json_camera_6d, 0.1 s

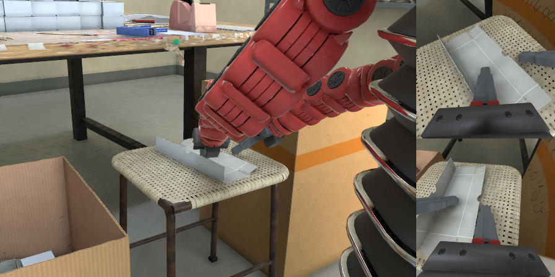R 77 30 1100, -63 44 64, 69 -6 72, 0. L -11 49 1061, -14 42 90, 98 -3 17, 0. Camera 858, 3 -95 -33
{"right": {"position": [0.077, 0.030, 1.100], "rotation": [-0.357, -0.895, 0.268, 0.689, -0.059, 0.722], "gripper": 0.000}, "left": {"position": [-0.011, 0.049, 1.061], "rotation": [-0.098, -0.909, 0.406, 0.985, -0.030, 0.171], "gripper": 0.000}}

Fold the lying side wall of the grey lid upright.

{"right": {"position": [0.075, 0.030, 1.101], "rotation": [-0.358, -0.895, 0.268, 0.689, -0.059, 0.722], "gripper": 0.000}, "left": {"position": [-0.012, 0.052, 1.061], "rotation": [-0.101, -0.905, 0.414, 0.985, -0.031, 0.173], "gripper": 0.000}}
